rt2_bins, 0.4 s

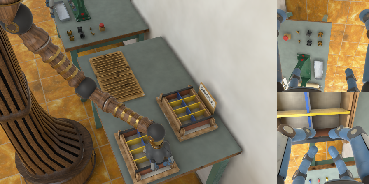R 549 -696 94, 11 0 -99, 69 -72 8, 49, tips 0 -36 179, 32 0 179, 0 32 178, -32 0 179. L 324 557 281, 8 -1 -100, -65 -76 -4, 195, tips 0 110 179, 110 0 179, 0 -110 179, -110 0 179. Base. Camera 183 -1350 1487, 23 61 -76, 94 -35 0

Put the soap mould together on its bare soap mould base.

0 124 132 182 111 118 127 189 128 132 128 128 128 128 128 128 128 128 128 128 128 128 128 128 128 128 0 128 128 128 128 128 128 128 128 128 128 128 128 128 128 128
